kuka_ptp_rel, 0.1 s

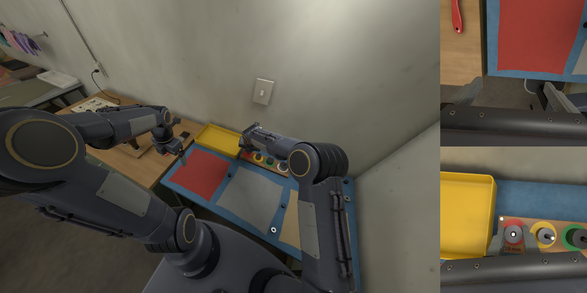R joints -38 68 -3 66 -37 41 50, 592 142 902, 41 7 -91, 17 -99 0, 28. L joints 25 -7 -4 117 -21 61 -20, 282 396 1026, 0 0 -100, 0 -100 0, 110. Torso joints 530. Base. Camera 42 39 1541, 58 31 -76, 47 -88 0

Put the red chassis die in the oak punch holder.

R: PTP_REL {A1 0.05, A2 0.29, A3 -0.06, A4 -0.15, A5 -0.02, A6 -0.17, A7 0.04}
R: GRIP(0.0)
